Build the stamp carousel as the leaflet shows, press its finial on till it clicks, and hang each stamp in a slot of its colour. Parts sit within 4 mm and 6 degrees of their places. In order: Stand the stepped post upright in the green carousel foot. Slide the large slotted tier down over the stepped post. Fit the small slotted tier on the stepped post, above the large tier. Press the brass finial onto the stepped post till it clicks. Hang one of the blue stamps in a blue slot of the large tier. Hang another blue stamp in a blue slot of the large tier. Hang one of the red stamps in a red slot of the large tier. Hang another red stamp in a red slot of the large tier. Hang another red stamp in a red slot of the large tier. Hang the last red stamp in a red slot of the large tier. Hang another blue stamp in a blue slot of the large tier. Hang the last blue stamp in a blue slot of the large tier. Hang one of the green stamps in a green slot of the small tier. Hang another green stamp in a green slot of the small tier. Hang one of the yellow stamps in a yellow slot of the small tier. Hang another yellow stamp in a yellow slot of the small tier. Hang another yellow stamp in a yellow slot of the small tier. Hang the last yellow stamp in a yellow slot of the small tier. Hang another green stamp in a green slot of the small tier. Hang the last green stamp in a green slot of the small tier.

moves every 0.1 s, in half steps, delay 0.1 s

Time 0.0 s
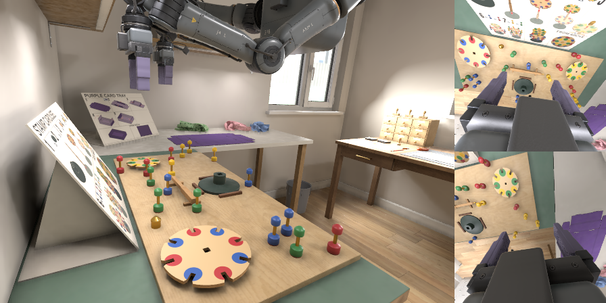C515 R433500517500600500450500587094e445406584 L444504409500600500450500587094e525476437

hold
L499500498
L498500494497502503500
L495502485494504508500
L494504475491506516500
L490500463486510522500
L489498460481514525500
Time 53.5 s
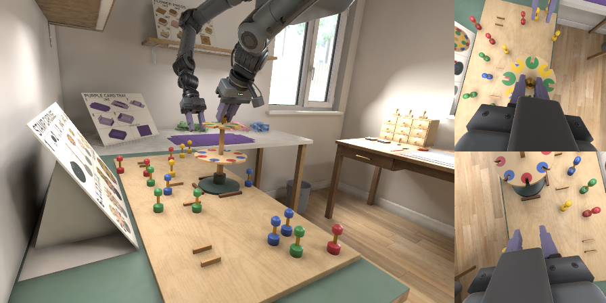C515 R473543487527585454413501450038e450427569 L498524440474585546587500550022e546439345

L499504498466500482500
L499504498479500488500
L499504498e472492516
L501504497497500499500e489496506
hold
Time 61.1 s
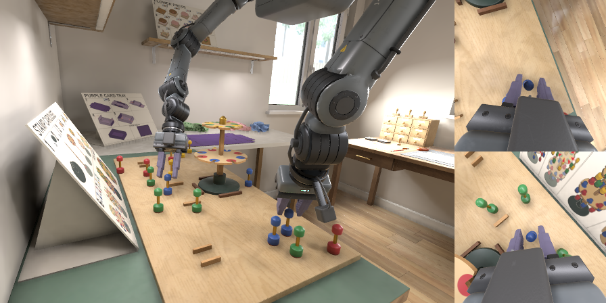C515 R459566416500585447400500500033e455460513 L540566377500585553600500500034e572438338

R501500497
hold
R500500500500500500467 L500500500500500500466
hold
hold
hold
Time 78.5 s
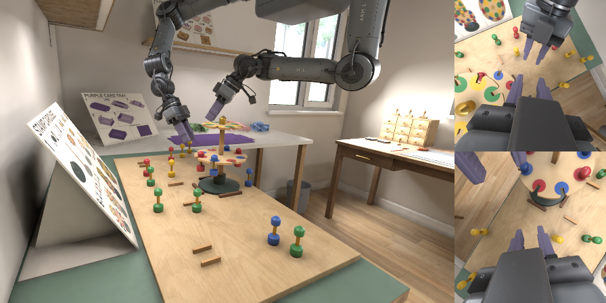C515 R467550474549585482466499406031e436431535 L481528464449585509518500598031e587484421

R478514575500518500500 L429504433503532501500
R480514568500516500500 L432506434503530501500
R482514561502514499500 L437508437501528502500
R485510545500510500500 L449504449501522502500
R491506528500506500500 L466502467502516499500e454496520
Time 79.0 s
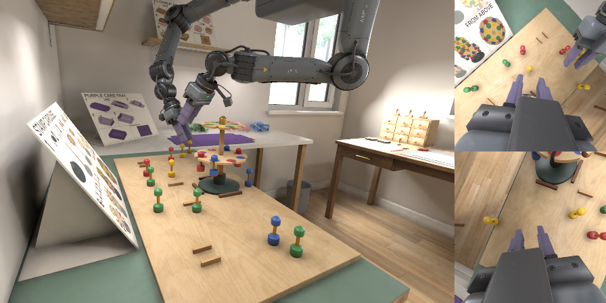C515 R461554492546585475452500412031e440430549 L462529446453585523545501589031e577482433

R497504516500504500500 L482502483502508499500e470498499
hold
L500502500500500500500
hold
hold
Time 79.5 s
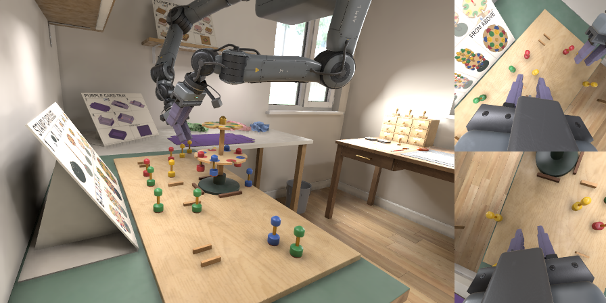C515 R460555495545585473450500413031e441430550 L459530443454585527550500587031e574482433

hold
Le497504480
L499500498e497508465
Le496506476
hold
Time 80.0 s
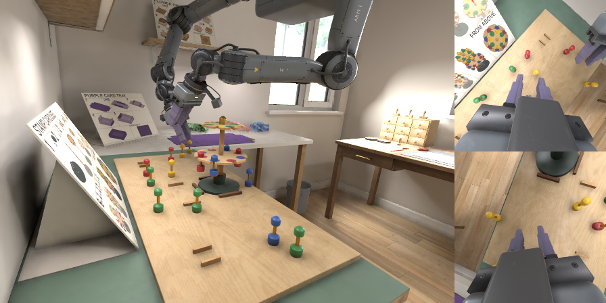C515 R460555495545585473450500413031e441430550 L459530442454585526550500587031e573483428

hold
hold
hold
B502498500
B510489500
L498498501 B519477500
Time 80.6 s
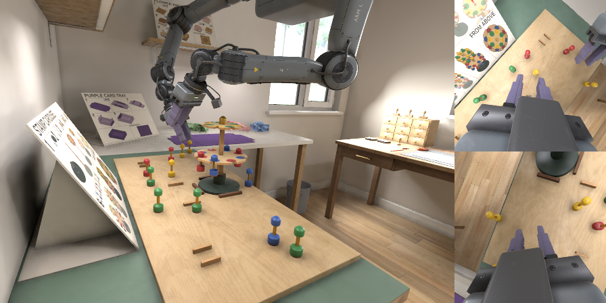C515 R460555495546585473450500413031e438430551 L458530443454585526550500587031e571483428

B527467500
R495498504 B529464500
B525469500
B516480500
hold
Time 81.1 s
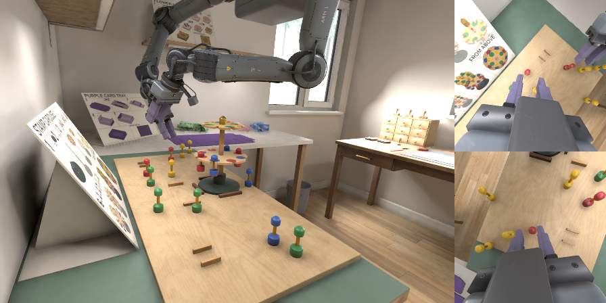C515 R439555503545585473450500413031e419430559 L437530451454585527550500587031e551483436

L506502498
hold
hold
hold
hold
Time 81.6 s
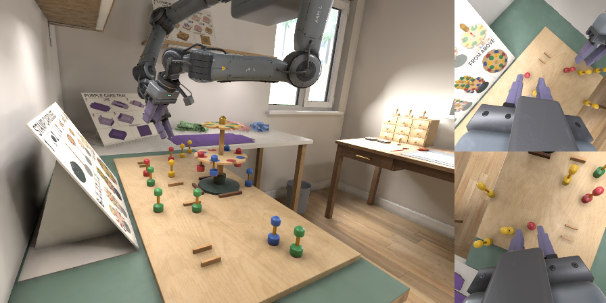C515 R439555503545585473450500413031e419430558 L437530451454585526550500587031e552483436

R500500500500500500503 L492508496500500500503
L485520492
L472536484
L466552480
R498500501 L475560487
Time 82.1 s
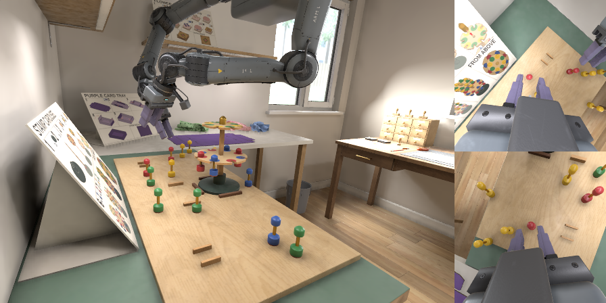C515 R439555503545585473450500413034e419430559 L433536448454585527550500587034e546483433

L495566497
L520566510
R500500500 L534558518
L531542517
L520524510
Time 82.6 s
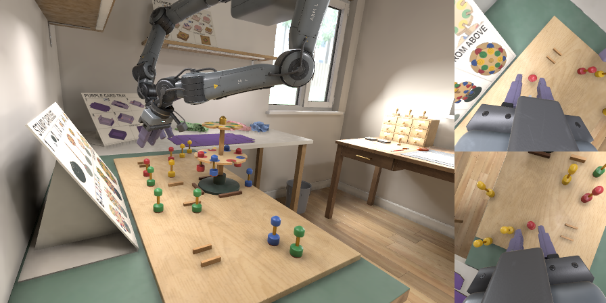C515 R439555503545585473450500413034e419430559 L435553450454585527550500587034e547484430

L510512505
L503504503
hold
hold
hold
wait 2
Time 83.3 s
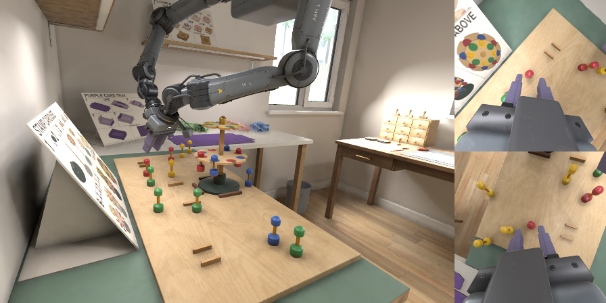C515 R439555503545585473450500413034e419430559 L437555451454585526550500587034e548484430

hold
R503508497499500498500 L495506504500502500500
R508516493 L490516508
R516526491 L484528509
R522536489 L482536510498500501500
R522538489 L482536510
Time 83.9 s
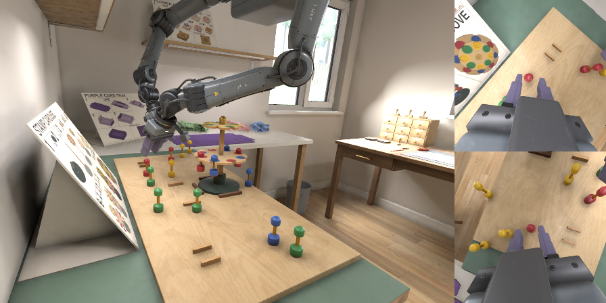C515 R442560501546584473450500413034e420434555 L433560453454585526550500586034e543483430

R517532488 L484532509
R513524494 L486524509
R507516496 L491516505
R506508498 L496508501
R501502497
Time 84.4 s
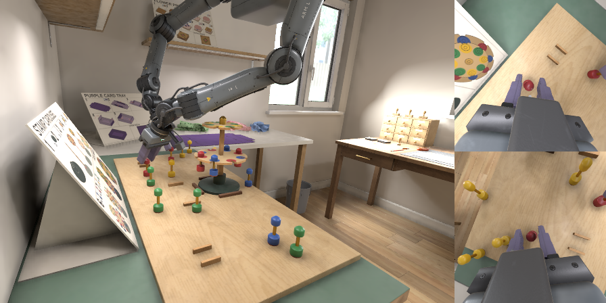C515 R445566499546585473450500413034e421439552 L430566455454585526550501586034e537482430

R500500500
hold
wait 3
R499500503
hold
hold
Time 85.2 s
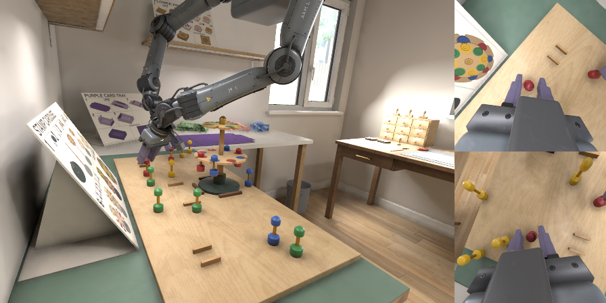C515 R445566500546585473450500413034e421439552 L430566455454585526550501586034e537482430

hold
R499500498500500500466 L500500500500500500466
hold
hold
hold
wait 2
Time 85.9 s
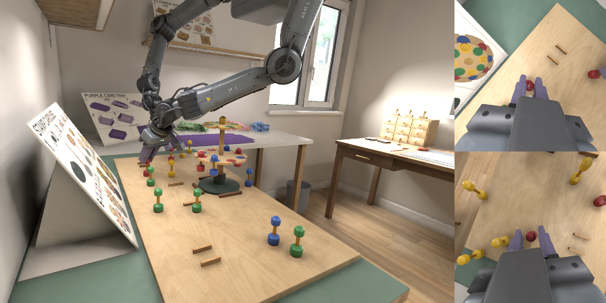C515 R445566500546585473450500413034e421439552 L430566455454585526550501586019e537482430

hold
hold
hold
hold
L500498500
R501496502 L500490500
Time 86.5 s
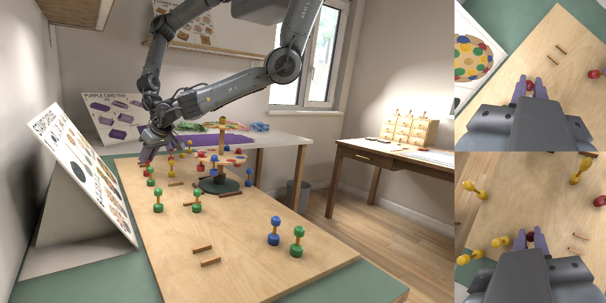C515 R445566500546585473450500413019e421439552 L430566455454585526550501586019e537482430

R501492502 L499480498
R500488500 L498464488500502500500
R501482497 L493450473500504500500
R504478492500502500500 L487444449500508500500
R509476491502504499500 L482442432502510499500
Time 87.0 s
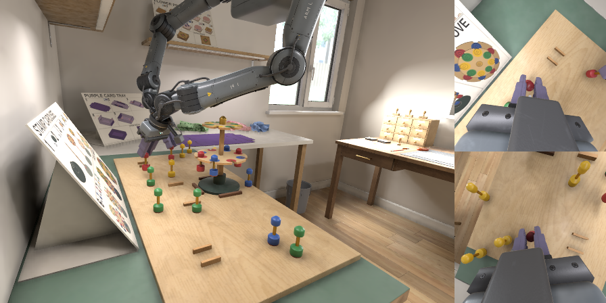C515 R445563499546585473450500414019e421437554 L429557450455585527552501585019e540483428

R518476484499506498500 L485446423502512499500e483498487
R522478478499508498500 L498454425500512500500e484498491
R528482472500510500500 L525464435500512500500
R537486465500512500500 L553474444499512498500
R542490463500514500500e502506499 L578484451499512498500
